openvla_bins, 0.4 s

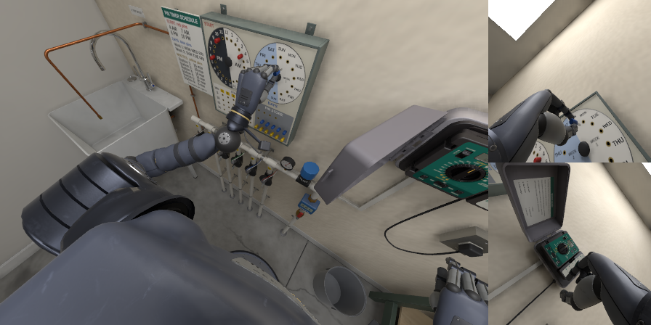R 447 233 363, 65 -38 66, -5 -89 -46, 11, tips 15 28 125, 16 64 125, 6 44 75, -10 40 66, -21 39 60. L 84 -243 451, 60 -66 46, 0 57 82, 1, tips 15 -36 124, 16 -58 125, 7 -45 63, -10 -43 56, -22 -42 51. Base. Head 36 55. Camera 1515, 0 -57 -82

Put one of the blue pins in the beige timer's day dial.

128 128 128 128 128 128 28 128 128 128 128 128 128 128 128 128 128 128 128 128 128 128 136 118 127 128 128 128 0 128 128 128 128 128 128 128 128 128 128 128 128 128 128 128 128 128 128 128 128
